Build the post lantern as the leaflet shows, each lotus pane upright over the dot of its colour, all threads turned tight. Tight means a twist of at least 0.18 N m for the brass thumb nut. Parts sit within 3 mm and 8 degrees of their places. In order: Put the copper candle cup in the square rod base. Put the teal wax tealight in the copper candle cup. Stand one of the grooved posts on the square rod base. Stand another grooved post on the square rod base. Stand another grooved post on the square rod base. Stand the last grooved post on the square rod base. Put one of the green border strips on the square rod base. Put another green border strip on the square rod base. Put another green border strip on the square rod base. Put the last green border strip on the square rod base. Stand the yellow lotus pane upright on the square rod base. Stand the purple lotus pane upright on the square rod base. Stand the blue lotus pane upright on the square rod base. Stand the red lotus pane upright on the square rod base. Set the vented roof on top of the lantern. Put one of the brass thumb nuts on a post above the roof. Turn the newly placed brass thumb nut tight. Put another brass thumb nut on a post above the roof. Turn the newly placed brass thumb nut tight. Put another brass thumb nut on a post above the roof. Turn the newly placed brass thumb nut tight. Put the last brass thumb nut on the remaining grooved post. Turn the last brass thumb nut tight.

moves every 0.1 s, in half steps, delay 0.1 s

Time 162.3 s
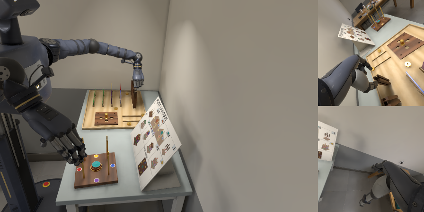C530 R447601353500600500596500473096t515488623i521606624m504606625r487607622l472604602e361587320 L475665584500600499480501598023t515479625i515426625m506457574r490460566l479461560e401599590

hold
hold
hold
L500512500
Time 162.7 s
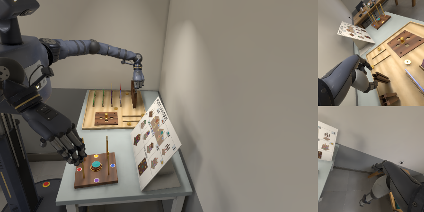C530 R447601353500600500596500473096t515488623i521606624m504606625r487607622l472604602e361587320 L476666585500600500479500598023t515479625i515426625m506457574r490460566l479461560e402600589

L500524500
L500528500501502502500
L502526501t500497500i500503501
L501522502t500495499i500502500
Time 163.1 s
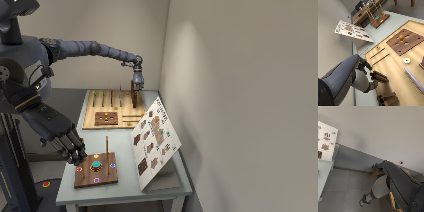C530 R447601353500600500596500473096t515488623i521606624m504606625r487607622l472604602e361587320 L476671585499600500480500598023t515479625i515426625m506457574r490460566l479461560e403601588

L500516500t501490498i501507499m500500498r500500498l500499498
L500508500t500498500i500502500m500500501r499500500l500499500
Lt500496499i500506499m500500499r500500499l500500499
Lt499505501i499498501m500500501r500500501l500501501
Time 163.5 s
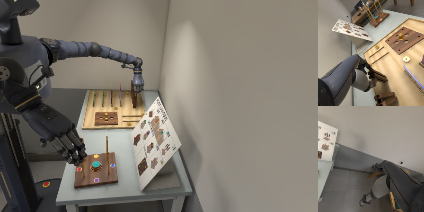C530 R447601353500600500596500473096t515488623i521606624m504606625r487607622l472604602e361587320 L476674585499600500480500598014t516473624i516431625m506457574r490460565l479460559e404603587

Lt499499500i499502500
Lt500499501i500503501
Lt500496501i500505500
Lt500496500i500505500
Lt500495500i500506500
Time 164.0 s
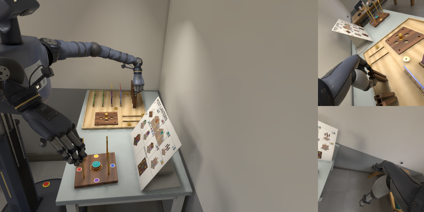C530 R447601353500600500596500473096t515488623i521606624m504606625r487607622l472604602e361587320 L476674585499600500480500598011t515472625i515435626m506457574r490460566l478461560e404603587

Lt500497499i500504499
Lt501493498i501508497m500500499r500500498l501499499
Lt501489497i502511496m500500497r500500497l501499497
hold
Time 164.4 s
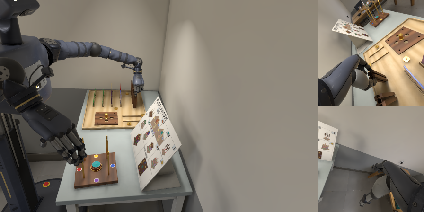C530 R447601353500600500596500473096t515488623i521606624m504606625r487607622l472604602e361587320 L476674585499600500480500598010t515471624i515437625m506457573r490460565l479461559e404603587

Lt501488497m500500497r500500497l501500497
L499500498i501511497m500500497r500500497
Lm500500497l500500498
Lm500500497r500500497l500500498
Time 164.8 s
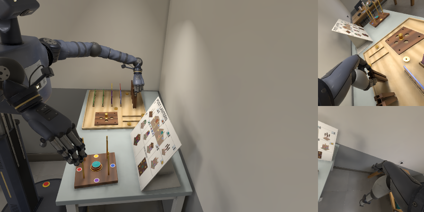C530 R447601353500600500596500473096t515488623i521606624m504606625r487607622l472604602e361587320 L476674585499600500480500598009t515470624i515437625m507456569r490460561l479461555e404603587

L500496500t501488497i502512497m500500497l500500498
L500474500t501487496m500500497r500499497l500499498
L499448498i502512496m500500497l500499498
L497422490i502513496m500500497r500499498
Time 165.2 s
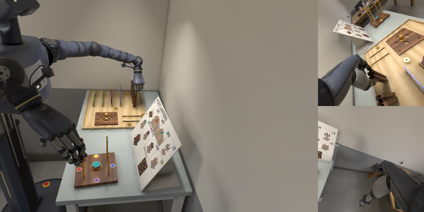C530 R447601353500600500596500473096t515488623i521606624m504606625r487607622l472604602e361587320 L476672585499600500480500598009t515470624i515437626m507456566r490460559l479460553e403602588

L492408477m500499498r500499498l500499499
L487410452l500499499e464460520
L483424428500498500500
L479438412m500499499r499498499
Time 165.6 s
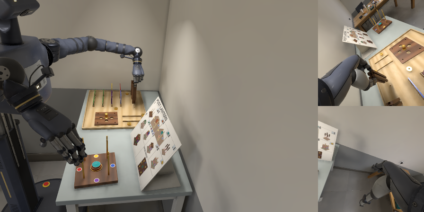C530 R447601353500600500596500473096t515488623i521606624m504606625r487607622l472604602e361587320 L474654580500600501480499598009t515470624i515437625m507456563r490459556l478459552e397595592

L477450405t501486496
L476460399i502514495
L475468397498498501500
L475472395
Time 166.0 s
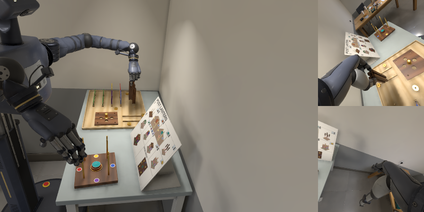C530 R447601353500600500596500473096t515488623i521606624m504606625r487607622l472604602e361587320 L470642559500600501479499598009t515470624i515437625m507455562r490457556l478458551e391592594

L475476395
L474480393
L474480393e521492494
L476482393498498501500e529490491
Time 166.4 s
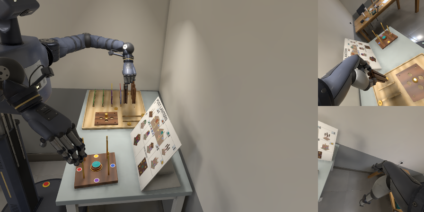C530 R447601353500600500596500473096t515488623i521606624m504606625r487607622l472604602e361587320 L464637533500600501478499598009t515470624i515437625m507455562r490457556l478458551e392591594

L474484393e537494484
L474486393e543496483
L474484393e550494477
L474486393500498500500e557490471
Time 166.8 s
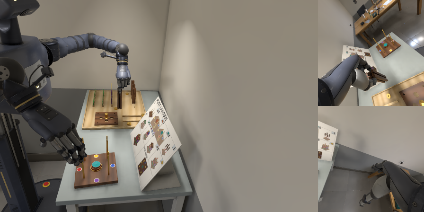C530 R447601353500600500596500473096t515488623i521606624m504606625r487607622l472604602e361586320 L458633510499600500477499597009t515470624i515437625m507455562r490457556l478458551e399590591

L474486393
L474486393
L474486391498498499500
L474486393
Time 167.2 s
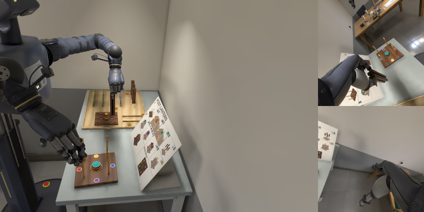C530 R447601353500600500596500473096t515488623i521606624m504606625r487607622l472604602e361587320 L453630486499600501477499597009t515470624i515437625m507455562r490457556l478458551e414588583

L474486393e573478430
L474488393e571476422
L474490393500498500500e567474415
L474490393
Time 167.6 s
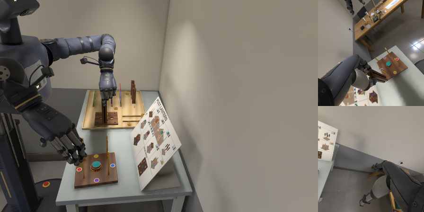C530 R447601353500600500596500473096t515488623i521606624m504606625r487607622l472604602e361587320 L447628463500600500476499597009t515470624i515437625m507455562r490457556l478458551e429584568

L474490391
L472492392
L472494394498498501500
L474500393e530484393
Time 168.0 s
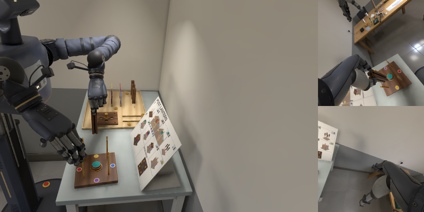C530 R447601353500600500596500473096t515488623i521606624m504606625r487607622l472604602e361587320 L441626439499600501475499597009t515470624i515437625m507455562r490457556l478458551e442579546

L475506397
L478516408
L481522426499498498500
L488526455
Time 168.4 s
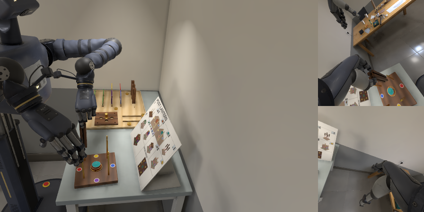C530 R447601353500600500596500473096t515488623i521606624m504606625r487607622l472604602e361587320 L436628418499600501474499597009t515470624i515437625m507455562r490457556l478458551e447578523

L495526481
L499516496
hold
hold
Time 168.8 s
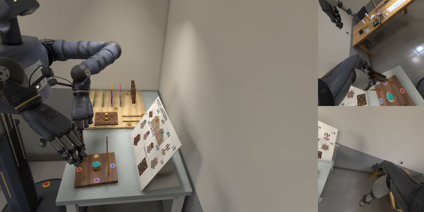C530 R447601353500600500596500473096t515488623i521606624m504606625r487607622l472604602e361587320 L435632413500600501474499596009t515470624i515437625m507455562r490457556l478458551e448580515

hold
hold
L500502500502498501500
L499504502504498501500
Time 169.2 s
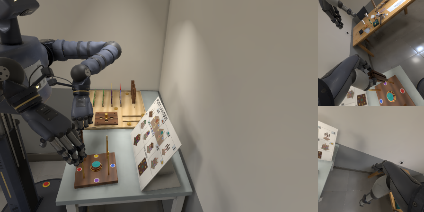C530 R447601353500600500596500473096t515488623i521606624m504606625r487607622l472604602e361587320 L435632413500600501474499596009t515470624i515437625m507455562r490457556l478458551e448580515

L499506502
L498508501
L500510500
L500510500
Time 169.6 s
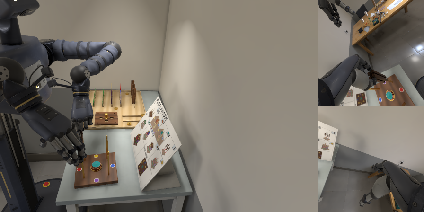C530 R447601353500600500596500473096t515488623i521606624m504606625r487607622l472604602e361587320 L435634413499600502473498596009t515470624i515437625m507455562r490457556l478458551e448580514

L500510500500498500500
L498510501
hold
hold
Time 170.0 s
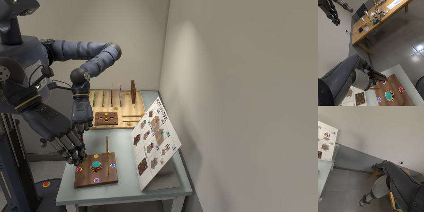C530 R447601353500600500596500473096t515488623i521606624m504606625r487607622l472604602e361587320 L435636413499600502472498596009t515470624i515437625m507455562r490457556l478458551e448582514

hold
L501514502
L501528502
L501530502
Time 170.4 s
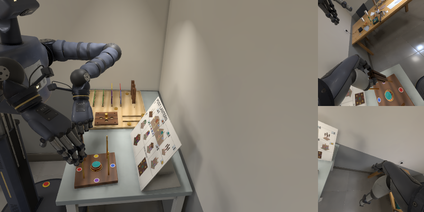C530 R447601353500600500596500473096t515488623i521606624m504606625r487607622l472604602e361587320 L435638414499600502472497596009t515470624i515437625m507455562r490457556l478458551e448582514

L500526500
L498536501
L498550501e500524494
L501562502e499528496
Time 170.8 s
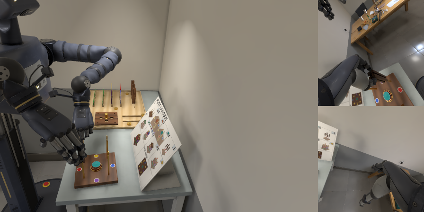C530 R447601353500600500596500473096t515488623i521606624m504606625r487607622l472604602e361587320 L435644414499600502472498596009t515470624i515437625m507455562r490457556l478458551e448587514

Re502502499 L501568502
L498572501
L500570500
L500558500
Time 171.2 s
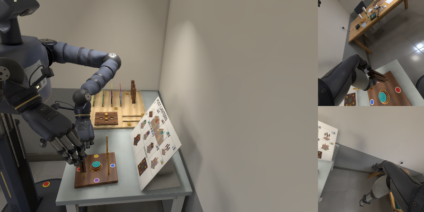C530 R447601353500600500596500473096t515488623i521606624m504606625r487607622l472604602e361587320 L435661414499600502472497596009t515470624i515437625m507455562r490457556l478458551e448595513

L498544501
L498530501
L498520501t501489497i502510497
L498510501t500496499i500504499
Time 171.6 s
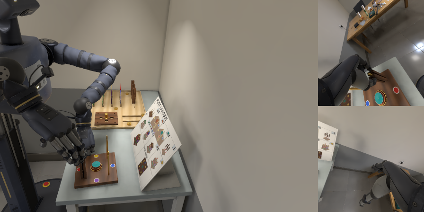C530 R447601353500600500596500473096t515488623i521606624m504606625r487607622l472604602e361587320 L435670414499600502472498596009t514470624i515437625m507455562r490457556l478458551e447602513

Lt500501500i500499500
Lt500502500i500498500
Lt500503500i500497500
Lt501504500i500496500
Lt501505500i500495500m500501505r500502504l500501502
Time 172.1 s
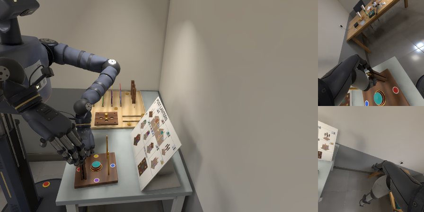C530 R447601353500600500596500473096t515488623i521606624m504606625r487607622l472604602e361587320 L435671414499600502472498596013t514472624i515434625m507455562r490457556l478458551e447603513

Lt501504500m500502507l501502505
Lm500501508r500502507l500501504
Lm499500506r500500504
Lm499500505r500500502l500500502
